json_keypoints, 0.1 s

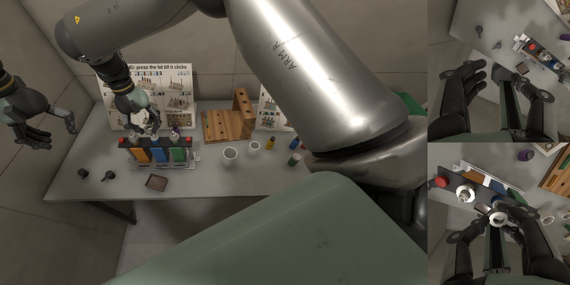R 553 11 226, -13 -9 -99, 10 -99 8, 31, tips 0 -25 144, 23 7 147, 0 24 146, -23 11 146. L 557 231 302, 0 0 -100, 7 -100 0, 44, tips 0 32 145, 23 -30 147, 0 -30 147, -23 -30 147. Base. Head -26 55. Camera 121 -29 667, 51 -25 -82, -43 -90 0
{"right": {"points": [568.0, 21.9, 344.2, 550.1, 36.2, 223.7, 555.3, -14.3, 227.7], "thumb": [0.0, -25.1, 144.5], "index": [23.0, 6.6, 146.6], "middle": [0.0, 23.6, 145.9], "ring": [-23.0, 10.6, 146.4]}, "left": {"points": [556.6, 231.8, 422.0, 559.4, 199.2, 302.2, 554.8, 263.2, 301.8], "thumb": [0.0, 31.7, 144.8], "index": [23.0, -30.3, 146.5], "middle": [0.0, -30.2, 146.6], "ring": [-23.0, -30.1, 146.6]}, "base": [0.0, 0.0, 0.000], "head": [-0.446, 0.959]}

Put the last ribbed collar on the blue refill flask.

{"right": {"points": [568.1, 20.5, 344.5, 551.0, 27.3, 224.5, 554.6, -8.2, 227.4], "thumb": [0.0, -15.8, 141.5], "index": [23.0, 4.4, 145.5], "middle": [0.0, 14.5, 143.1], "ring": [-23.0, 7.4, 145.3]}, "left": {"points": [556.5, 231.6, 422.1, 559.2, 199.4, 302.2, 554.6, 262.9, 302.0], "thumb": [0.0, 31.4, 144.7], "index": [23.0, -30.4, 146.6], "middle": [0.0, -30.5, 146.5], "ring": [-23.0, -29.2, 147.0]}}
